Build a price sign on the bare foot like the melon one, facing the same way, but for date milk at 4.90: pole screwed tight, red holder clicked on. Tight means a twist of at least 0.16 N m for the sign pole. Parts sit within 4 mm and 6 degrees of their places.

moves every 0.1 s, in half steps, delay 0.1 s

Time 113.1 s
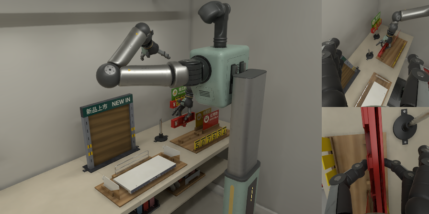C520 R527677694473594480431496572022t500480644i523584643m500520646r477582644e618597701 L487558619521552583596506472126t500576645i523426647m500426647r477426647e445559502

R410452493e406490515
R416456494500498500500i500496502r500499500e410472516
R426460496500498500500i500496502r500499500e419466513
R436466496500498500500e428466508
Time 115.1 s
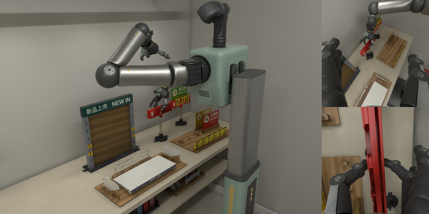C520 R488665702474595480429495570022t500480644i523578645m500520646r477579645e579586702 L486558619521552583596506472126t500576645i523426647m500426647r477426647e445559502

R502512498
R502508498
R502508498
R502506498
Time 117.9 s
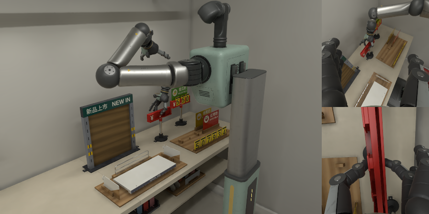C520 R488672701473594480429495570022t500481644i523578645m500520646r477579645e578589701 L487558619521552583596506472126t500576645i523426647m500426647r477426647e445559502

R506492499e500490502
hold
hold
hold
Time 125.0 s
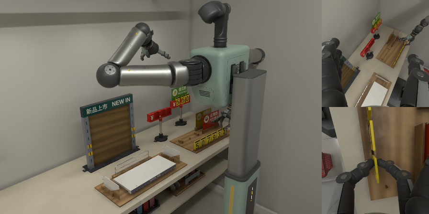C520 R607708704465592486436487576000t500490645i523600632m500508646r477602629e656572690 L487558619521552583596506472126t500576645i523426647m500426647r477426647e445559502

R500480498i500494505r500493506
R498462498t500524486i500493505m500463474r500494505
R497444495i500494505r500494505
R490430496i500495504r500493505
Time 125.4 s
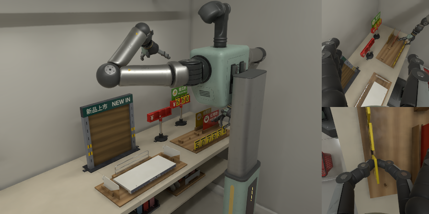C520 R607701704465592486436487576000t500491643i523592638m500507646r477594636e659567688 L487558620521552583596506472126t500576645i523426647m500426647r477426647e445559502

R474418496i500494504e531466473
R453416492i500497502
R431424491i500499500r500497502
R417438488
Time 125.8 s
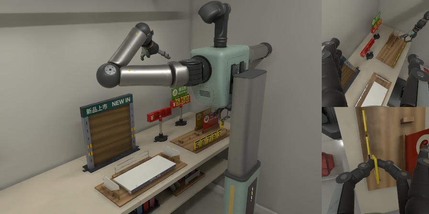C520 R598684703465593486436487575000t500491643i523586642m500507646r477589640e665560683 L487558619521552583596507472126t500576645i523426647m500426647r477426647e445559502

R405452488500498502500
R399460487
R399462487
R399462487500498500500
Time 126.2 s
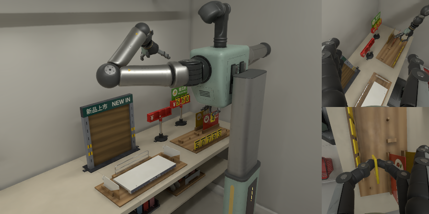C520 R580676701464592486435486575000t500491643i523584643m500507646r477588641e660564687 L487558619521552583596506472126t500576645i523426647m500426647r477426647e445559502

R399462487
R399462485
R397462485
R399462487500498500500
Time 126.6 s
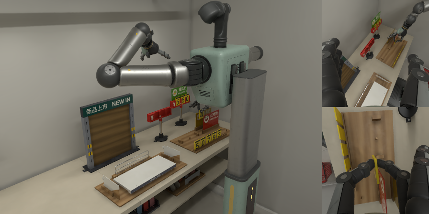C520 R558668698465593486434487574000t500491643i523584643m500507646r477588641e649570695 L487558619521552583596506472126t500576645i523426647m500426647r477426647e445559502

R399462487
R399462487e417514537
R401462486e416510533
R401460486
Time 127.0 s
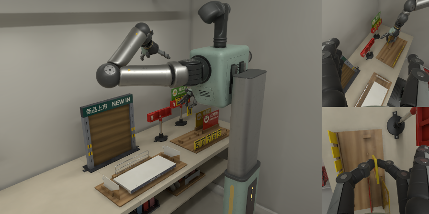C520 R533658696465593486434486573000t500491643i523584643m500507646r477588641e631574703 L487558619521552583596506472126t500576645i523426647m500426647r477426647e445559502

R401462484500498500500
R401460488
R401462488
R403462486502498502500
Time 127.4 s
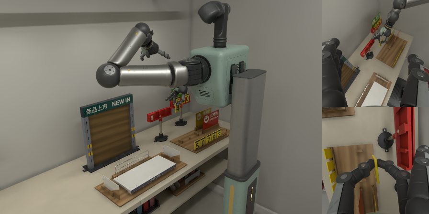C520 R514651694465593485433486573000t500491643i523584643m500507646r477588641e610576707 L487558619521552583596506472126t500576645i523426647m500426647r477426647e445559502

R403462486
R405462486e397486497
R413466488e406482493
R422476491
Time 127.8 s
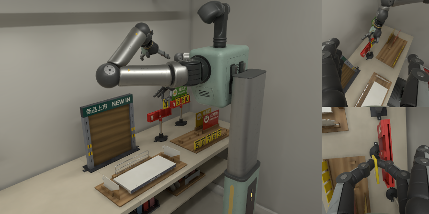C520 R493643691465593486432486572000t500491643i523584643m500507646r477588641e590574707 L487558619521552583596506472126t500576645i523426647m500426647r477426647e445559502

R437496492
R452514494
R476528496
R494532499
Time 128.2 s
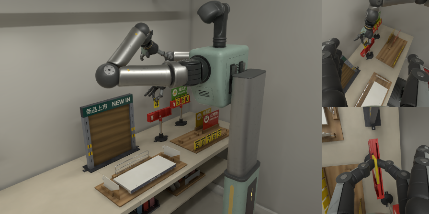C520 R480644690465593486432486572000t500491643i523584643m500507646r477588641e579575705 L486558619521552583596506472126t500576645i523426647m500426647r477426647e445559501

R504528501
R504516501
R504506499
R502500498
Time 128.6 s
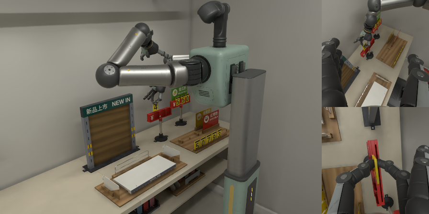C520 R480649690465592486432485572000t500491643i523584643m500507646r477588641e579577704 L487558619521552583596506472126t500576645i523426647m500426647r477426647e445559501

hold
hold
hold
hold
R506498499
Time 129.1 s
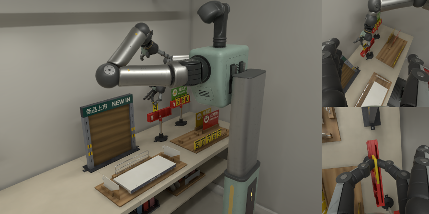C520 R480649690465592486432485572000t500491643i523584643m500507646r477588641e579577704 L487558619521552583596506472126t500576645i523426647m500426647r477426647e445559501

hold
hold
hold
R504500501
R508502501
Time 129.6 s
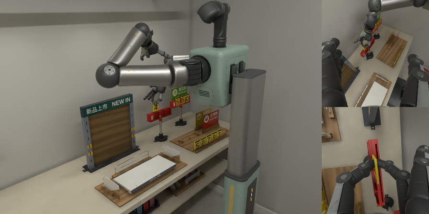C520 R481650690465592486432485572000t500491643i523584643m500507646r477588641e580577704 L487558619521552583596506472126t500576645i523426647m500426647r477426647e445559501

R510502502498500500500
R506500501
R502500500
R502504498
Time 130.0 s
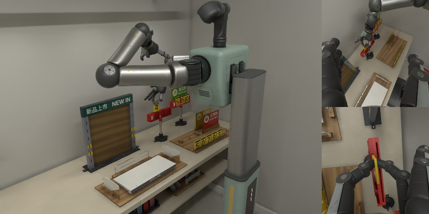C520 R481650691465592485432486572000t500491643i523584643m500507646r477588641e581578705 L487558619521552583596506472126t500576645i523426647m500426647r477426647e445559501

R502508498
R502510498
R502510498
R502510498
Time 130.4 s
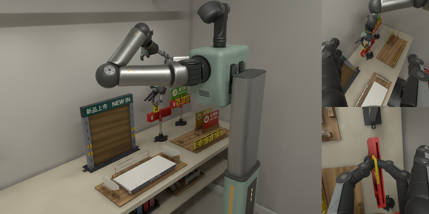C520 R481652691465592485432486572000t500491643i523584643m500507646r477588641e580579704 L487558619521552583596506472126t500576645i523426647m500426647r477426647e445559501

R502510498
R504510499
R504510499
R502508498
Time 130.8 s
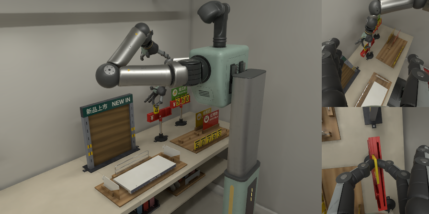C520 R481655690465592485432486572000t500491643i523584643m500507646r477588641e580580704 L487558619521552583596506472126t500576645i523426647m500426647r477426647e445559501

hold
R502500500
hold
hold
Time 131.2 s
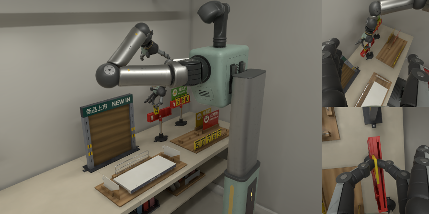C520 R481656690465592485432486572000t500491643i523584643m500507646r477588641e580580704 L487558619521552583596506472126t500576645i523426647m500426647r477426647e445559501

R502508498499500504500
R502518500497500506500
R504524501
R502524498500500500500
